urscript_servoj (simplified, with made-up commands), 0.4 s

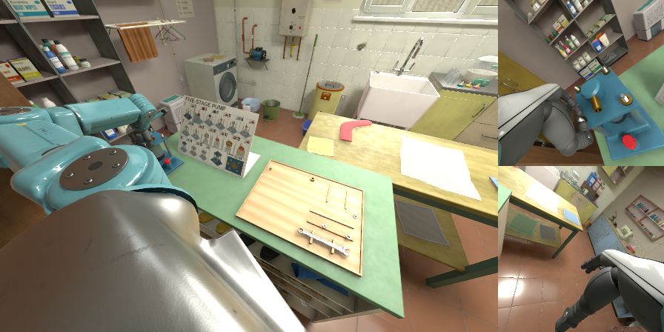R joints 94 102 -82 129 -110 70 -135, 371 -450 1142, 0 0 -100, 97 -24 0, 96, tips 15 -12 123, 21 106 124, 4 106 125. L joints 95 121 -107 87 52 -78 100, 78 779 1018, 1 0 -100, 56 -83 1, 6, tips 18 -32 106, 18 -60 109, 6 -45 62. Torso joints 399. Base. Head 53 45. Camera 89 65 1458, 43 57 -70, 80 -60 0
right: servoj([1.6374, 1.7788, -1.4235, 2.2552, -1.9188, 1.2133, -2.3578])
right: rq_move(0)
right: set_thumb([0.015, -0.012, 0.123])
right: set_index([0.021, 0.106, 0.124])
right: set_middle([0.004, 0.106, 0.125])
left: servoj([1.6666, 2.1075, -1.8626, 1.5260, 0.9114, -1.3637, 1.7496])
left: rq_move(239)
left: set_thumb([0.018, -0.032, 0.106])
left: set_index([0.018, -0.060, 0.109])
left: set_middle([0.006, -0.045, 0.062])
set_torso([0.399])
set_base([0.000, 0.000, 0.0000])
set_head([0.9220, 0.7791])

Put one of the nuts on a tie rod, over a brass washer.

left: rq_move(218)
left: set_thumb([0.018, -0.027, 0.107])
left: set_index([0.017, -0.067, 0.108])
left: set_middle([0.006, -0.044, 0.071])
